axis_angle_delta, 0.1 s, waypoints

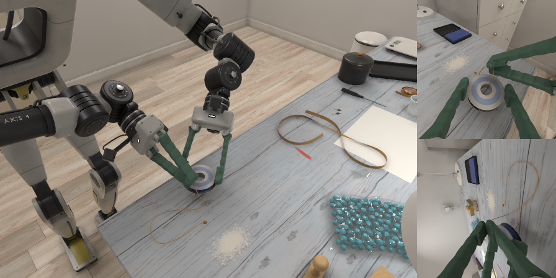R 614 150 95, 87 17 -47, -46 -9 -88, 0. L 598 194 66, 43 -69 -58, -85 -53 0, 75. Camera 961 -105 597, -56 50 -67, 67 74 0

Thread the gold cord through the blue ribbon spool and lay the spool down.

right position: -0.4 2.5 -3.2; rotation: 0.12 0.74 0.66 0.4; gripper: 0.0
left position: -0.3 2.6 -3.2; rotation: -0.35 0.79 0.50 0.5; gripper: 6.6
